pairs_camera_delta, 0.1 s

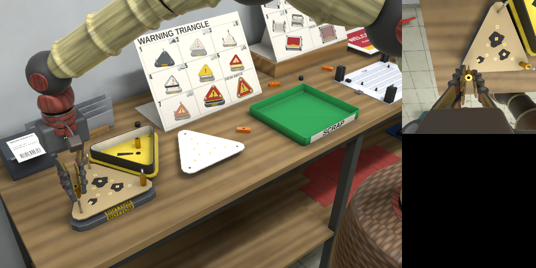R -277 119 913, 1 83 55, 81 -33 48, 13. Base. Camera 709, -1 -83 -55

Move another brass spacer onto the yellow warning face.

position x=-1 y=-5 z=-3 rotation rx=+0.0 ry=+0.1 rz=-0.2 grip=-13 | base forward=+0 left=+0 turn_left=+0.0
